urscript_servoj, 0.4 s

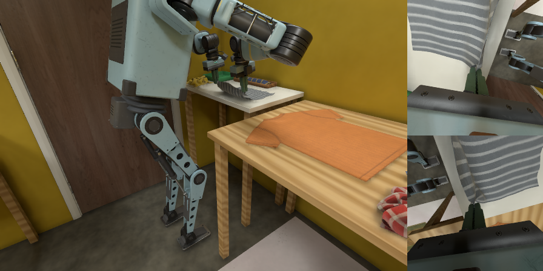R joints 71 45 -80 130 52 -92 -8, 345 -164 865, 15 0 -99, 99 -1 15, 2. L joints 78 27 -88 122 54 -94 2, 346 66 868, 14 0 -99, -99 1 -14, 2. Torso joints 476. Base. Camera -351 -909 1127, 46 77 -44, 84 -54 -6
servoj([1.2355, 0.7802, -1.4026, 2.2679, 0.9006, -1.6107, -0.1379]) # right
rq_move(251) # right
servoj([1.3668, 0.4667, -1.5353, 2.1211, 0.9503, -1.6434, 0.0372]) # left
rq_move(251) # left
set_torso([0.476])
set_base([0.000, 0.000, 0.0000])

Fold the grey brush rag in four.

servoj([1.3136, 0.7615, -1.3454, 2.1691, 1.0261, -1.6187, -0.2266]) # right
rq_move(248) # right
servoj([1.4275, 0.4685, -1.4694, 2.0278, 1.0558, -1.6445, -0.0700]) # left
rq_move(249) # left
set_base([0.000, 0.000, 0.0002])
